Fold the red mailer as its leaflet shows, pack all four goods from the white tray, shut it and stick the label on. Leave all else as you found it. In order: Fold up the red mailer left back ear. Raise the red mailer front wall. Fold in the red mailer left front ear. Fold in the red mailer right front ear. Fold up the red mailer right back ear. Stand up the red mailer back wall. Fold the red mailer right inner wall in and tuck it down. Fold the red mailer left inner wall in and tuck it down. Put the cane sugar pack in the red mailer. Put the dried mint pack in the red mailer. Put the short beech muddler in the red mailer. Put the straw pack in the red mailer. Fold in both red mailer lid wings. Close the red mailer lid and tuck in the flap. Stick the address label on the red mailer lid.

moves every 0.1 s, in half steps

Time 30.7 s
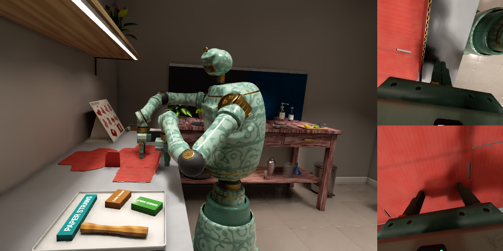C510 R442598536499600501490499600080e460520602 L480594492500600509600499504000e508565424

L501516460e536506475
L500508480e517502487
Le504500496
hold
hold
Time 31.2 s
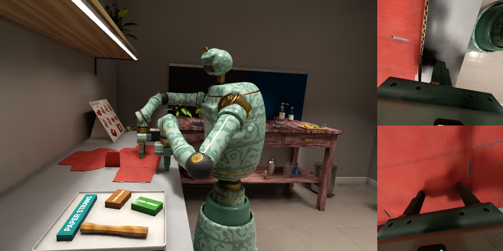C510 R442598536499600501490499600080e460520602 L480597484501600508600499504000e513566420

hold
L471498482508498503500
L447494464515500507500
R500520500 L431494462517500511500e530522500
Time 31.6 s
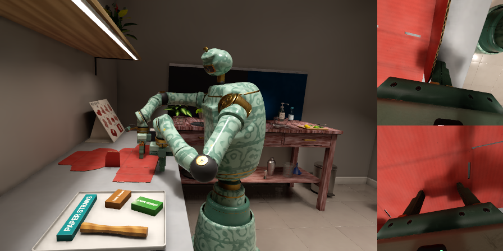C510 R442598536499600501490499600080e460520602 L474596480498599515600502504000e516567419

L422494476513500513500e509526517
L417492504507500509500e473516534
L418490528e442502548
L432488553496500498500e425488556
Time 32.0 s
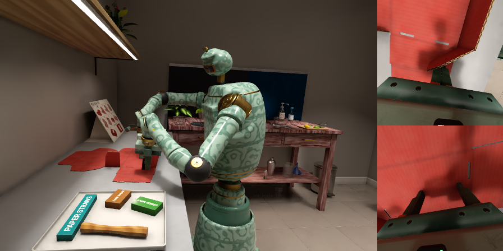C510 R442598536499600501490499600080e460520602 L457594482493598520600506505000e512570425

L454488573492500493500e419478560
L482490579489498491500e426470554
L506492577487498489500e438468547
L521496562489500491500
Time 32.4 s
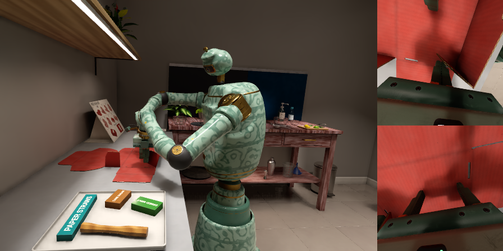C510 R442598536499600501490499600080e460520602 L455592498501599511600499505000e496564437

L526498546492500497500
L526500530496500500500
L519500518
L511502509
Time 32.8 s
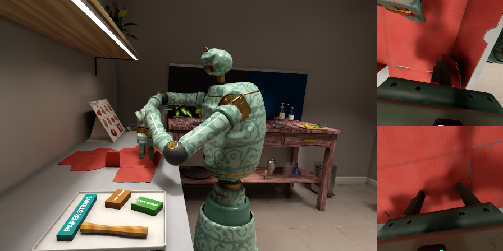C510 R442598536499600501490499600080e460520602 L459592504501600508600499505000e492561440

L504498502
L498486500
L498470500
L498454500
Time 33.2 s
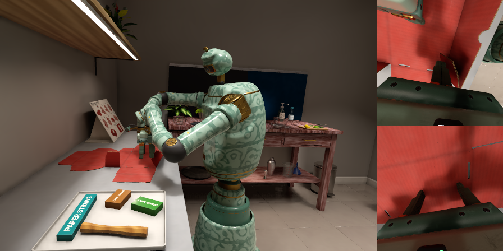C510 R442598536499600501490499600080e460520602 L460589504501600508600499505000e490559439

L498440500e474450494
L498432498e474444494
L498438498e478444494
L498462498e486462497
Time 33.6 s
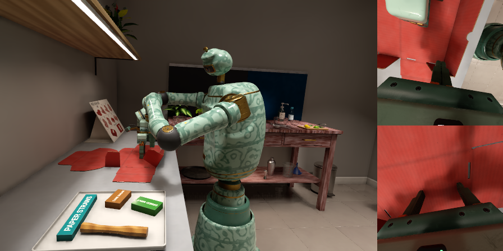C510 R442598536499600501490499600080e460520602 L460575504501600508600499505000e485547438

Le494486500
L496500500
hold
hold
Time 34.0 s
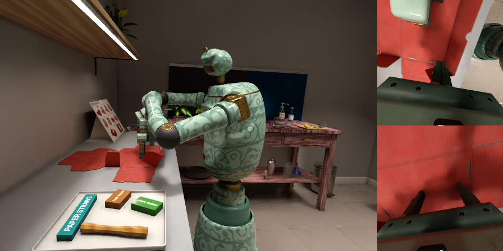C510 R442598536499600501490499600080e460520602 L459573504501600509600498505000e485545437

hold
hold
R502502502500500500487 L485508509500500500526
R502480504500500500468 L473516518500500500540
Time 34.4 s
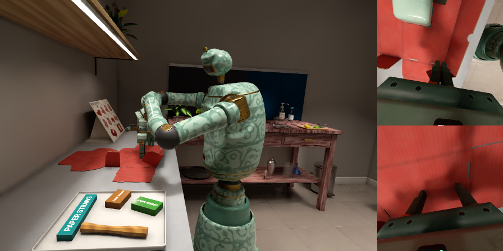C510 R442598536500600501490499600056e460520602 L457575505501600509600498505020e484546438

R505450514496502500500 L466522525500500500540
R508422527492502499481 L466522527500500500540
R515414541492504499500 L466524527500500500540
R522414548490506497487 L466534525500500502526
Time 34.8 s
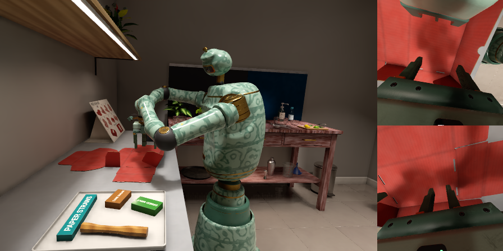C510 R444582542500600496493504600017e462511611 L450580510502600508600498505097e482549446

R547428544490504497500 L472554520
R571444536494502498494 L481570515
R592466525498502498500 L491572507
R603484516500502498497 L498564502
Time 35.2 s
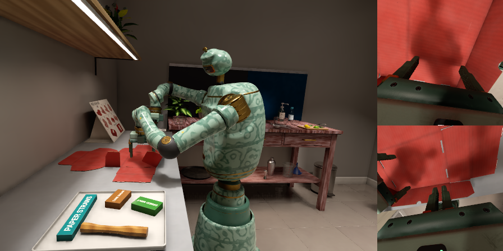C510 R459572549500600491495509599003e468504624 L446594513502600508600498505100e485560453

R607494512 L500550500e527542514
R606500510500500498495 L500536500e521532512
R587524511 L502522500
R561554511
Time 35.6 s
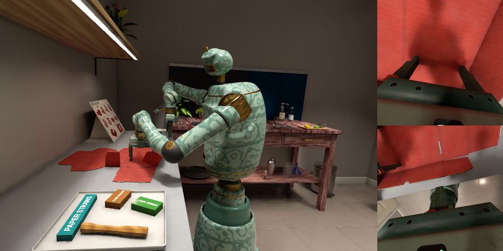C510 R479575552500600491495509599000e470501627 L446598513500600508600499505099e489565455

R531576508
R507582509
R492576519
R485562535
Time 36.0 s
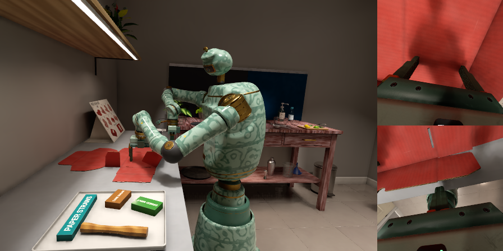C510 R481591555501600491495509599000e468512627 L446598513500600508600499505099e488564454

R480544549
R474526556
R460512553494500504500
R444504544485500509500
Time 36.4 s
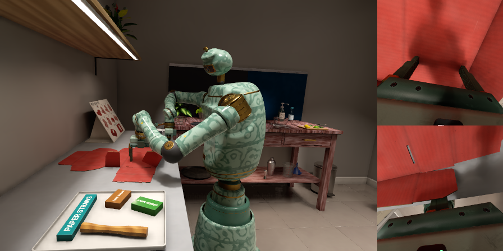C510 R474596566500599488495512599000e476518640 L446598513500600508600499505099e488564454

R431500531483498513500
R421496516485498513500
R416490491
R420488468
